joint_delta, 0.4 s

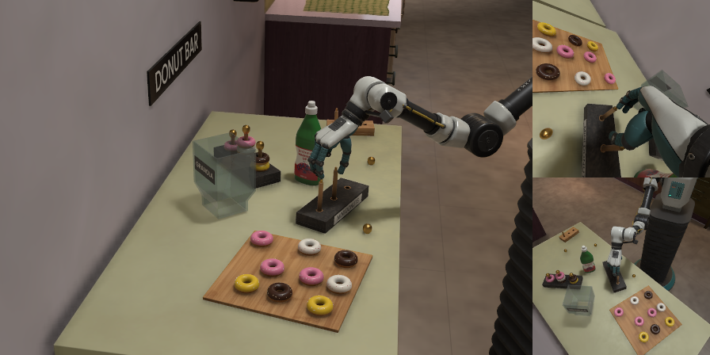R joints 46 -4 74 4 -80 -11, 661 -170 140, 5 1 -100, 97 23 6, 46, tips 15 16 124, 24 78 125, 6 77 125, -10 40 66, -21 39 59. Torso joints 452. Base. Camera 1190 1389 935, -20 -87 -45, -98 22 1

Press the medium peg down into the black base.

R489503490502516497499t500500500i500500500m500501500r500500500l500500499 B500500500
